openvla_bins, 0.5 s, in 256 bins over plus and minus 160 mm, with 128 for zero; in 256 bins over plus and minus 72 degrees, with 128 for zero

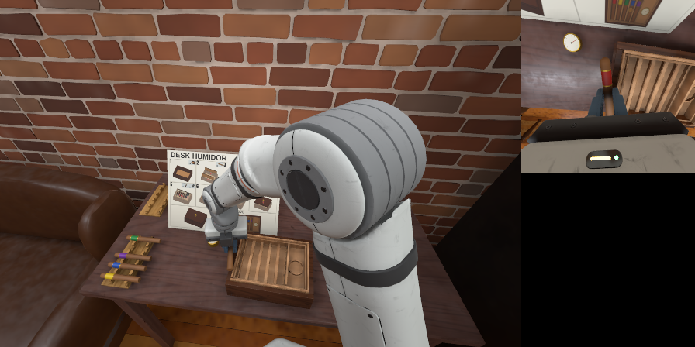R -91 224 663, 1 76 65, 100 -5 4, 16. Base. Camera 707, 0 -77 -64

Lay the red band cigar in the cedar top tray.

165 132 124 127 143 142 23 128 128 128
